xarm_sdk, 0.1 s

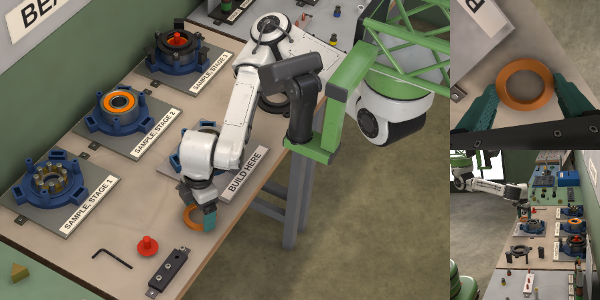R 675 190 8, 0 0 -100, -88 48 0, 80. Base. Camera 91 1066 1364, 35 -59 -73, -86 -51 0
arm.set_servo_cartesian([675.3, 190.3, 8.2, 179.9, 0.0, -118.6])
arm.set_gripper_position(723)
base.move(0.0, 0.0, 0.0)

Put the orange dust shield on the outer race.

arm.set_servo_cartesian([675.5, 190.3, 12.8, 179.9, 0.0, -118.7])
arm.set_gripper_position(697)
